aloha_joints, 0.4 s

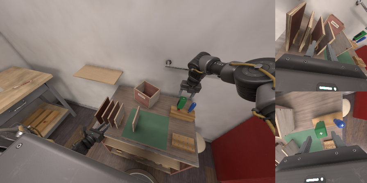R joints 96 1 -128 47 -64 29 -40, 673 -153 266, 1 1 -100, 2 -100 -1, 66. L joints 12 56 -104 109 78 -10 -123, 362 330 132, 95 -19 -26, -10 -94 32, 35. Torso joints 909. Base. Camera 126 25 805, 66 21 -73, 30 -95 0
[0.217, 0.978, -1.820, 1.909, 1.355, -0.177, -2.141, 0.32, 1.673, 0.020, -2.236, 0.816, -1.111, 0.514, -0.704, 0.60, 0.909, 0.000, 0.000, 0.000]

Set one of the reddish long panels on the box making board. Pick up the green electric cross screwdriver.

[-0.015, 0.753, -1.512, 1.598, 1.435, -0.018, -2.324, 0.32, 1.673, 0.020, -2.236, 0.816, -1.111, 0.513, -0.704, 0.60, 0.909, 0.000, 0.000, 0.000]
